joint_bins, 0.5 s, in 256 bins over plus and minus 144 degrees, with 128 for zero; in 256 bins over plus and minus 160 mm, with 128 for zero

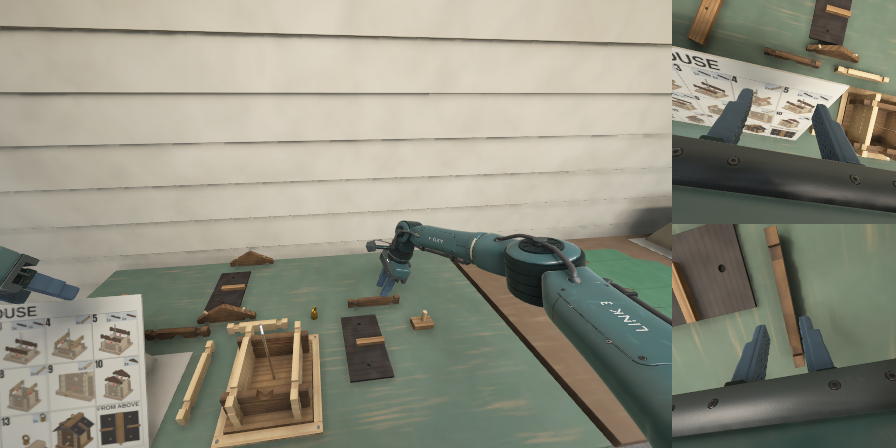R joints 82 25 -107 44 -64 66 -76, 610 -216 79, 0 26 -97, 100 -1 -1, 32. L joints 106 91 -88 117 -94 81 26, 427 423 328, 47 -1 -88, -2 -100 0, 63. Torso joints 498. Base. Head -7 30. Camera 119 -11 601, 86 -10 -49, -12 -99 0

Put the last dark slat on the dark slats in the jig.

127 127 128 125 128 128 126 74 128 128 128 128 128 128 128 145 128 128 128 128 128 128
